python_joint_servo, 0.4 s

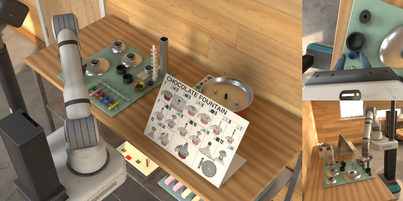R joints -57 52 91 0 37 127, 385 499 28, 1 1 -100, 94 35 1, 44. Torso joints 532. Base. Camera -452 -906 1384, 50 53 -68, 71 -71 -3
arm.servo_j([-0.996, 0.899, 1.586, -0.008, 0.643, 2.219])
arm.gripper.move(0.044)
torso.move(0.532)
base.move(0.000, 0.000, 0.000)

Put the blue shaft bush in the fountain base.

arm.servo_j([-0.996, 0.909, 1.585, -0.008, 0.634, 2.219])
